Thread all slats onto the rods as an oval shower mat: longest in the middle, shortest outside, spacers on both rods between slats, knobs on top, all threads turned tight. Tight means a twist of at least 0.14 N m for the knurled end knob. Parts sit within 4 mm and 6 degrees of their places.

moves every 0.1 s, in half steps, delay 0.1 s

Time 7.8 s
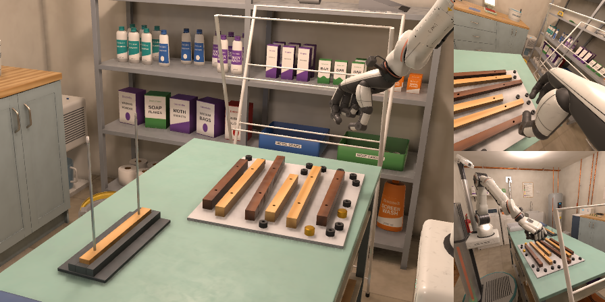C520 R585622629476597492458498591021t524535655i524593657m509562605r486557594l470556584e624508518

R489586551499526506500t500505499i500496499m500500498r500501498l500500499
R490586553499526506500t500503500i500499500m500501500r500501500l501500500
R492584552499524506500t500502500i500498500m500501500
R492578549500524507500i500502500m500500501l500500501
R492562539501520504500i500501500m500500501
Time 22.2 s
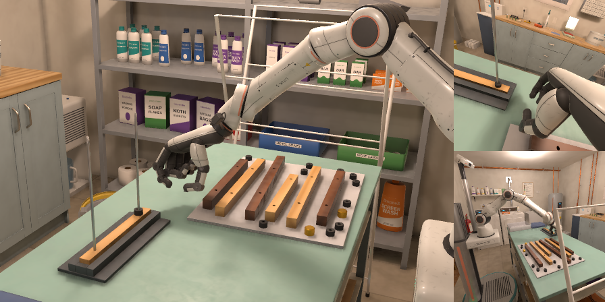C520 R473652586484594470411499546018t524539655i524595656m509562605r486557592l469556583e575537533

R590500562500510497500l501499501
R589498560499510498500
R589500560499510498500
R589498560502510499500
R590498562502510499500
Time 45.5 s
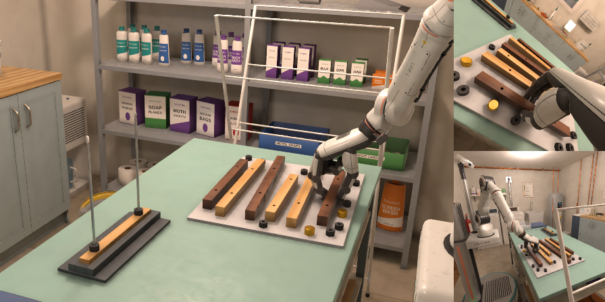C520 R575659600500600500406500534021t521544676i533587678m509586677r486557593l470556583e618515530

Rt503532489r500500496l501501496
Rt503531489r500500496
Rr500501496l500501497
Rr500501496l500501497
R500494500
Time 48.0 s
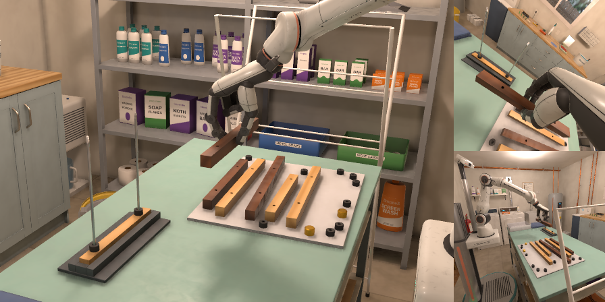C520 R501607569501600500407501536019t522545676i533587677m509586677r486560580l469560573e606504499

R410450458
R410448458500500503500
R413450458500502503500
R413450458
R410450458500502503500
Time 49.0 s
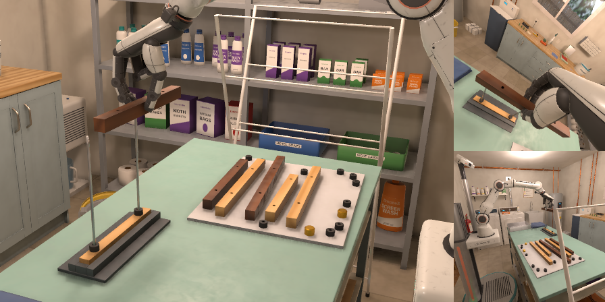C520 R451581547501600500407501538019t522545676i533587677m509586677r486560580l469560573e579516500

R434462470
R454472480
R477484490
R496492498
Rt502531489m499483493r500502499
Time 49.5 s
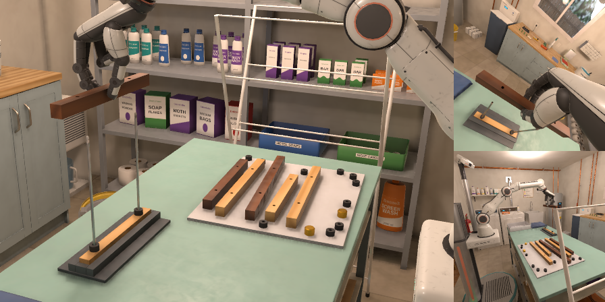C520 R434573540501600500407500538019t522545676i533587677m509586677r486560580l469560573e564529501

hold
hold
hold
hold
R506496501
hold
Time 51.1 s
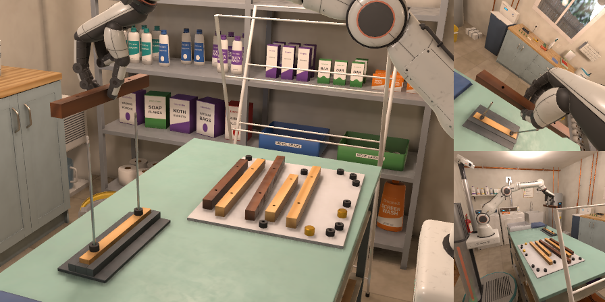C520 R435574540500600500407499537019t522545676i533586677m509586678r486561579l469560573e566527501

R515534493504498505500
R514532495505498504500
R512524496504500505500
R509510498
R506500501500500500500
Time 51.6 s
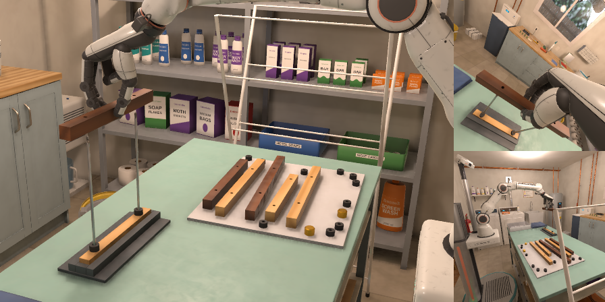C520 R438584538495600504407494536019t522545676i533586677m509586678r486561579l469560573e573520498

R503496500
Rt501531489m499483492
hold
hold
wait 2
R504504499502500503500
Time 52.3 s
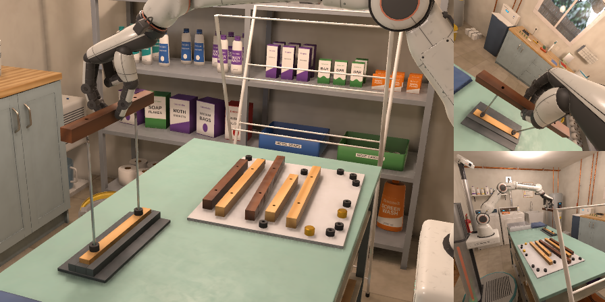C520 R438584538496600504407494535019t521545676i533586677m508586678r486561579l469560573e573520498

R506510498502500506500
R506512498
R504512502501500502500
R501508502
hold
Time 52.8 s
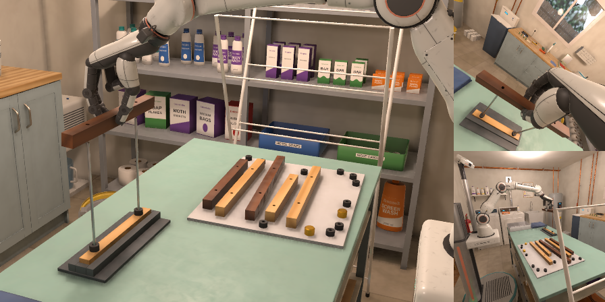C520 R439587538493600505407492535019t521545676i533586677m508586678r486561579l469560573e575518497

hold
hold
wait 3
R507504500
R509510498
R506512498
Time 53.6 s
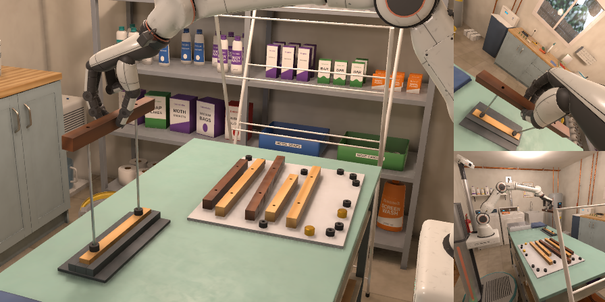C520 R439589538493600505407492535019t521545676i533586677m508586678r486561579l469560573e575518497

R502510499
hold
R503500500
hold
hold
hold
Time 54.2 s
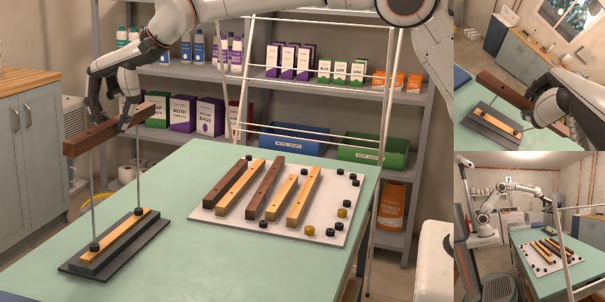C520 R439591538493600505407492535019t521545676i533586677m508586678r486561579l469560573e575518497

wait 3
R497512502497500492500
R492530506495500486500t501530489m500482491
R494556505494500489500
R500568503498500497500
R504574499
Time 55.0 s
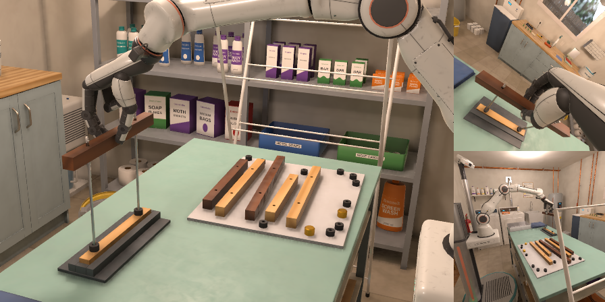C520 R438600538500600502407500536019t521545676i533586677m510586677r486561579l469560573e569523499

R503574498
R502576499
R503580500
R503578500
R503578500
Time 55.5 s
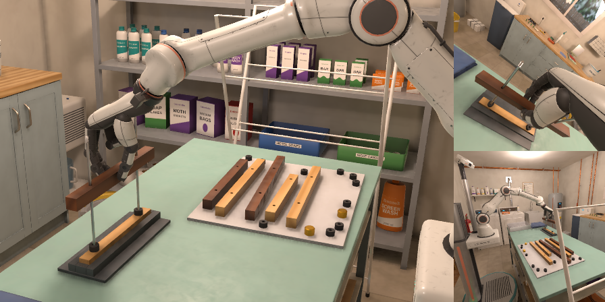C520 R438622538500600502407499536019t521545676i533586677m510586677r486561579l469560573e566527500

R503574500
R503574500
R501564502
R503556500
R503540500
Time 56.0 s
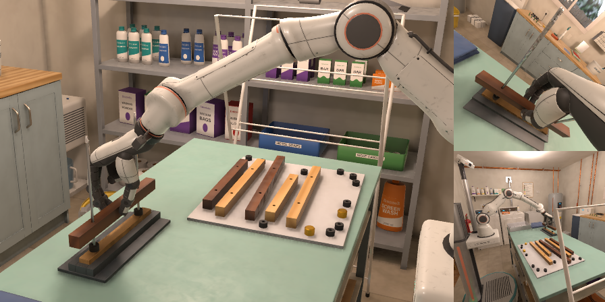C520 R438643538500600502407499536019t521545676i533586677m510586677r486561579l469560573e560533502

R503526500
R503514500
Ri498487496
hold
hold
Rt500516496i499494498m499491496
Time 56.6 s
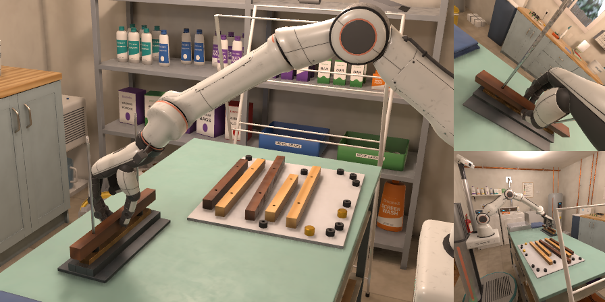C520 R438648538500600502407499536019t521545676i533586678m510586677r486561579l469560573e558535502

Rt501500500i500500499m500499500
Rt500499500i500501500m500501500
Rt500499500i500502500m500501500
Rt500499499i500502500m500502499
R502496499t500498500i500503500m500502500
R503476500t500493500i500507500m500510500r500498505l501497503
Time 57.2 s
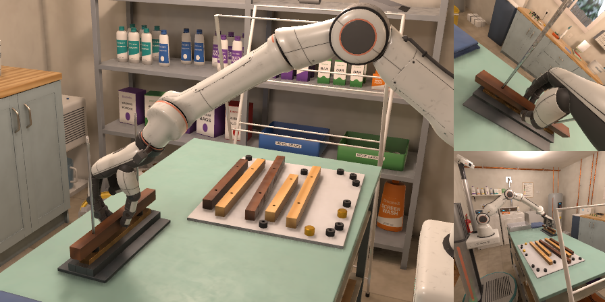C520 R438648538500600502407499535025t522542676i533589677m510588677r486561579l469560573e558535502

R506454498i500507500m500509500l500498504
R526448491t500496500m499506500r500497509l501497507
R548454481r500499506l501499505
R566460475r500500505
R572464473r500500503l500500502
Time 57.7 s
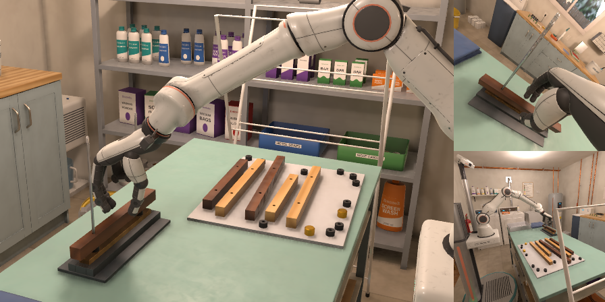C520 R443639536499600502407498535040t522536676i534596677m509597677r486558588l469556580e565528500

R561472478r500500503l500500502
R542480486r500500503l500500502
R522490493r500499502l501500502
Rr500499502
Rl501499502
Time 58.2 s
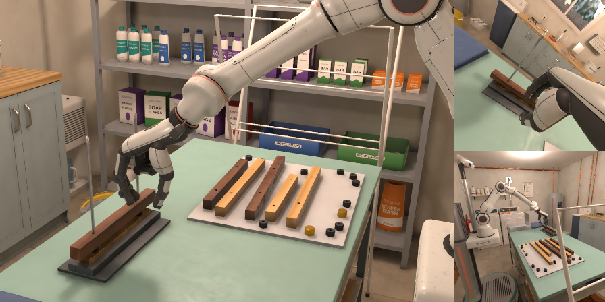C520 R456632531499600503407498535040t521535676i534597677m509597677r486558593l469556583e576517496

hold
Ri500501501
Rt500495502i500508503m500494497
Rt499480503i496525504m498477481
Rt500467502i492537501m499469457
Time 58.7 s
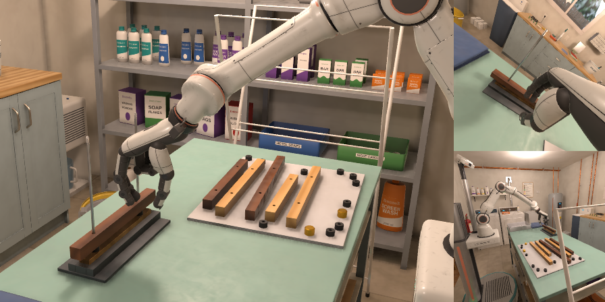C520 R457632531500600502407499536042t521534677i534600679m509596677r486557594l470555585e576517496

Rt500458497i493538496m500475443
Rt501469496i492525495m502489454
Rm501497479
Rm501499492
Rm500500496
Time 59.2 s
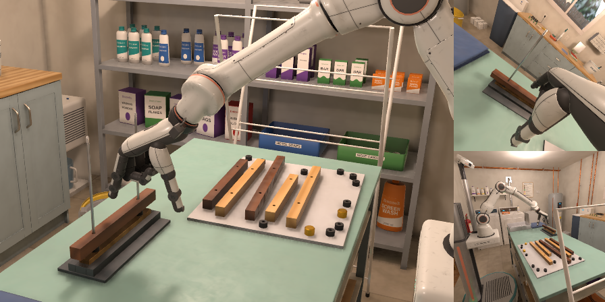C520 R457632531500600502407499536097t522485675i522647677m509561610r486557594l470555585e576517496

R506498501t500502501i500497501
R525502506499500496500t500508501i500491501
R550508512500498493500t500512501i500488501
R575514519499496488500t500513501i500489500
R590516522498496484500i500490500
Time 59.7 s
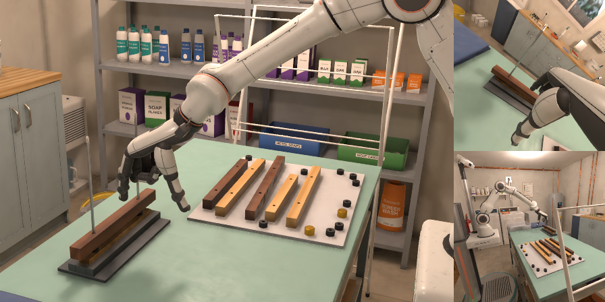C520 R462633532503600502406502535086t522491676i522636679m509561606r486557594l470555585e578516497

R597518524495494481500i500490499
R597518524494490482500t499503498i499490499
R598518526492488483500t499509500i499489500
R602518528488488484500t500511500i500487493
R602520528486490485500t500511500i500487488
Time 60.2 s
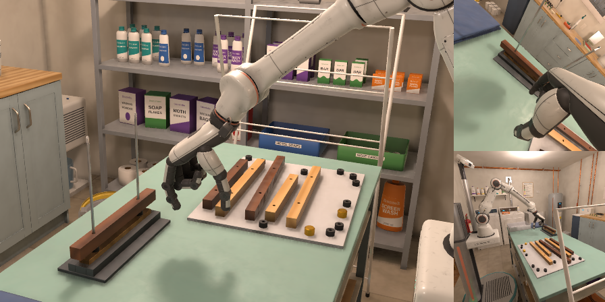C520 R488638538517599499405516527064t521504677i521619678m509561606r486557594l470555585e588511499

R602520528484490489500t500510500i502489481
R603520527482490493500t500509498i502489486
R605518528483490498500t500509493i502490493
R605520528483492501500t501510485i501497498
R605520528484496505500t502511480i501496499
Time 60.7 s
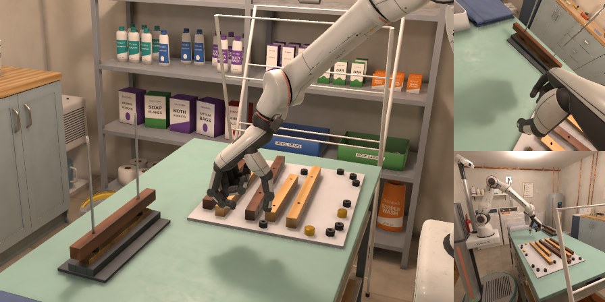C520 R516644545524596488404525515036t522521674i524597657m509561606r486557594l470555585e597508504

R607520529484502509500t502511486
R607520529484506512500t501510493i500497500
R609520527485510514500t499498503i500499500r500500499
R608520526489514516500t499498502i500497499m500500497r500500497l500501498
R608520526492520516500t500499498i500499500m500501500r499500500l500501500
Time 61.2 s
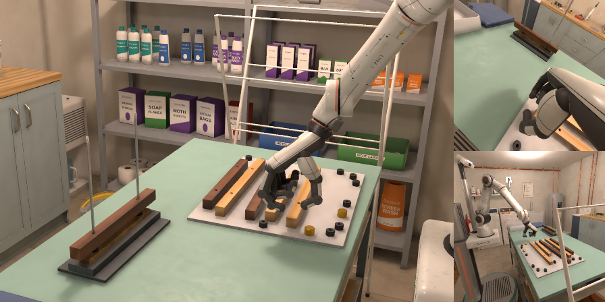C520 R545649551512596473402516514019t523536656i524594656m509561606r486557594l470555585e607507510

R608520526494524515500t501502497r500500501l500500501
R607522524495526514500t501503498
R600520519497528510500t501503499i500499500
R579516515499524506500t501506499i501496499m500500498r500500498l501500498
R554512509500518503500t500501500i500499500m500500501r499500500l501500500
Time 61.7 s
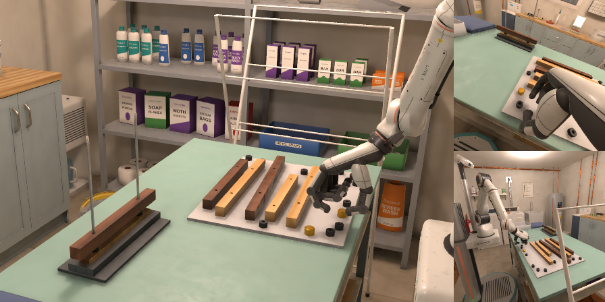C520 R572654558489594469407501536019t524537655i524593656m509562605r486557594l470556585e620508516

R525508503t500503499i500498499m500500499r500500499l500500499
Rt500501500i499502500m500500501r500500501l500500501
R500500500
hold
hold
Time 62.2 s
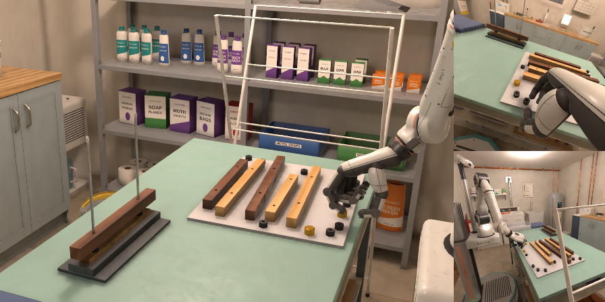C520 R579656559485594470410499544015t524541654i524592656m509562605r486557594l470556585e624508518

hold
hold
R497500500
hold
hold
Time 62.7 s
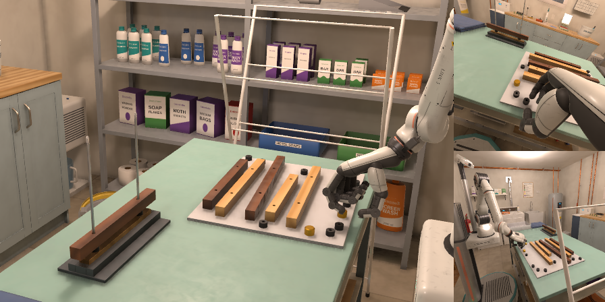C520 R579656559485594470410500543015t524541654i524593656m509562605r486557594l470556585e624508518

hold
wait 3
R480504500
R463512501
R466526501
R478534501500502500500
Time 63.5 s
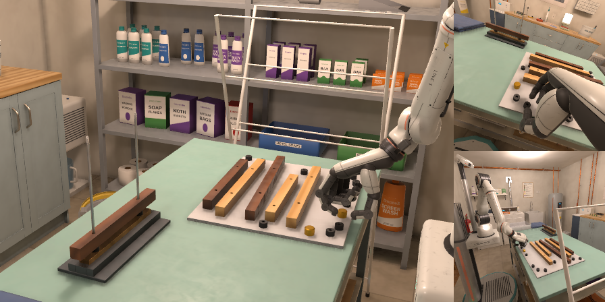C520 R574658560485594470410500543015t524541654i524593656m509562605r486557594l470556585e622509519

R490536500
R499530498
R502518499
hold
R502500499500500500500t500499501i500500501
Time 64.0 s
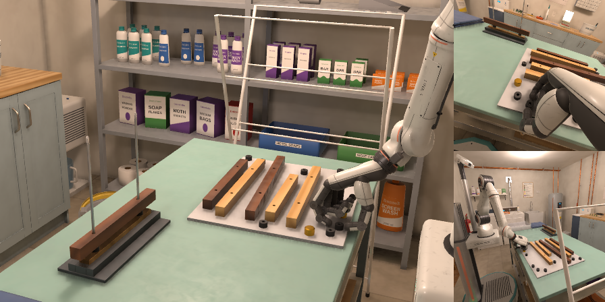C520 R572665560485594469410500544015t524541654i524593656m509562605r486557594l470556585e619513527

hold
hold
Rt500502500i500498500
Rt500505500i500495500
hold
Ri501495500
